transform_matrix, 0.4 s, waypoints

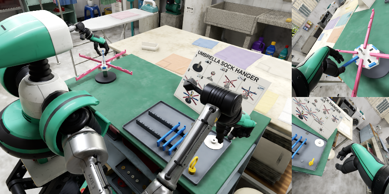R 333 -527 1132, 0 0 -100, 99 -17 0, 17, tips 15 31 125, 24 63 126, 6 63 126, -10 40 66, -21 39 60. L 569 450 990, 10 1 -100, -83 55 -8, 17, tips 15 -31 124, 23 -63 126, 7 -63 125, -10 -40 62, -22 -40 58. Base. Camera -106 -646 1578, 56 57 -61, 71 -70 0
right matrix: 0.167 0.986 -0.001 0.333 0.986 -0.167 0.000 -0.527 -0.001 -0.001 -1.000 1.132; gripper: 0.017; thumb: 0.015 0.031 0.125; index: 0.024 0.063 0.126; middle: 0.006 0.063 0.126; ring: -0.010 0.040 0.066; little: -0.021 0.039 0.060
left matrix: -0.547 -0.831 0.096 0.569 -0.835 0.550 0.006 0.450 -0.058 -0.077 -0.995 0.990; gripper: 0.017; thumb: 0.015 -0.031 0.124; index: 0.023 -0.063 0.126; middle: 0.007 -0.063 0.125; ring: -0.010 -0.040 0.062; little: -0.022 -0.040 0.058
base: 0.000 0.000 0.000

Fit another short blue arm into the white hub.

right matrix: 0.167 0.986 -0.001 0.333 0.986 -0.167 0.000 -0.527 0.000 -0.001 -1.000 1.132; gripper: 0.018
left matrix: -0.614 -0.783 0.093 0.554 -0.787 0.617 -0.003 0.389 -0.056 -0.075 -0.996 1.045; ring: -0.010 -0.040 0.065; little: -0.021 -0.039 0.059
